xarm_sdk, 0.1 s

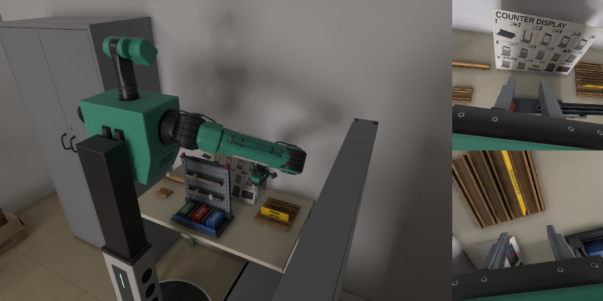R 513 -350 185, 5 -2 -100, -99 12 -5, 59. L 442 47 422, 64 -12 -76, -10 -99 7, 36. Base. Camera -706 -856 1149, 76 44 -48, 49 -87 -4
right.set_servo_cartesian([512.6, -350.4, 185.4, -177.1, -0.9, -97.1])
right.set_gripper_position(456)
left.set_servo_cartesian([442.0, 47.1, 422.1, 174.4, -40.0, -2.0])
left.set_gripper_position(276)
base.move(0.0, 0.0, 0.0)

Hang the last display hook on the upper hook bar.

right.set_servo_cartesian([511.6, -350.8, 185.8, -177.0, -0.9, -97.1])
left.set_servo_cartesian([473.3, 85.5, 427.3, 174.6, -40.3, -2.0])
